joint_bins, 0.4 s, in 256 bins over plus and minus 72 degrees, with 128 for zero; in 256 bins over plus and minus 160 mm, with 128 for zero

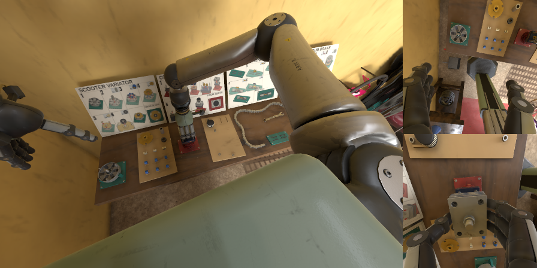R joints 100 23 -116 99 -68 6 -8, 514 -110 162, -2 -1 -100, -99 11 1, 52, tips 0 -37 145, 23 33 147, 0 33 147, -23 33 147. L joints 152 45 -130 126 -74 38 -109, 415 250 421, 0 0 -100, 0 -100 0, 126, tips 0 76 145, 23 -74 147, 0 -74 147, -23 -74 147. Torso joints 863. Base. Head -23 57. Camera 120 -26 737, 50 -21 -84, -39 -92 0

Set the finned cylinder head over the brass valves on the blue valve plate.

127 128 128 127 129 127 128 76 128 128 128 128 128 128 128 128 128 128 128 128 128 128 128 128 128 128 128 255 128 128 128 128 128 128 128 128 128 128 128 128 128 128 128 128 128 128
